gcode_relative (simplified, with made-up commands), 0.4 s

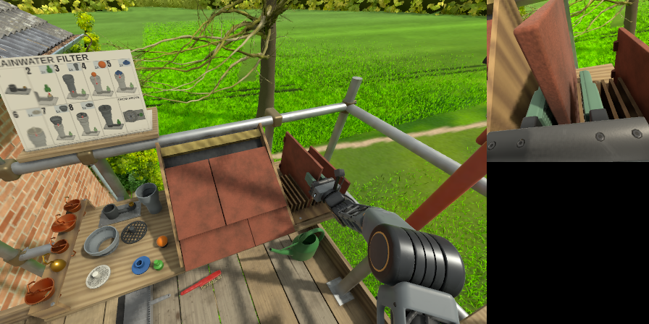R 555 487 168, 32 95 -2, 95 -32 0, 30. Base. Head 52 42. Camera -8 232 736, 46 58 -67, 78 -62 0

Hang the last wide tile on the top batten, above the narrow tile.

G91 G1 X3.7 Y10.7 Z0.6 A0.0 B0.0 C0.0 S0.0
